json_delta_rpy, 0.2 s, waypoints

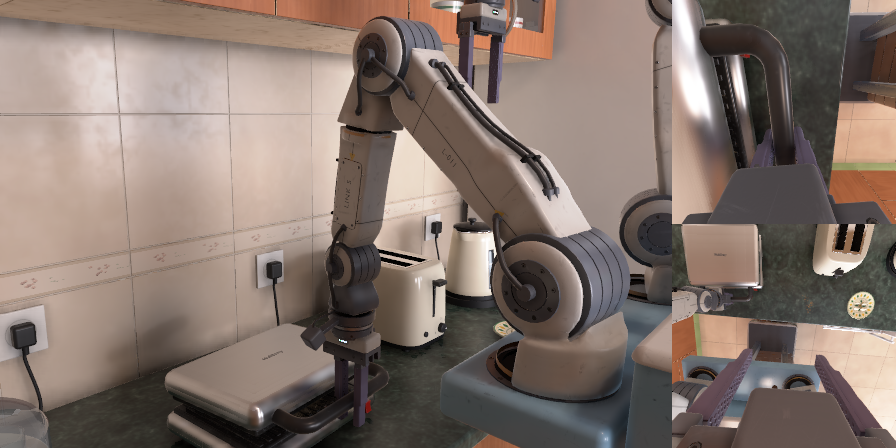R 545 -103 1464, 0 0 -100, 0 -100 0, 80. L 594 153 979, 1 0 -100, -100 -9 -1, 22. Camera 67 736 1439, 68 -71 -20, -72 -69 0

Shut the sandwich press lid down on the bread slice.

{"right": {"position": {"x": -0.1, "y": 0.0, "z": 0.1}}, "left": {"position": {"x": 0.0, "y": -0.3, "z": -11.2}, "rotation": {"roll": 0.1, "pitch": 0.6, "yaw": -0.3}, "grip": 0.00}}
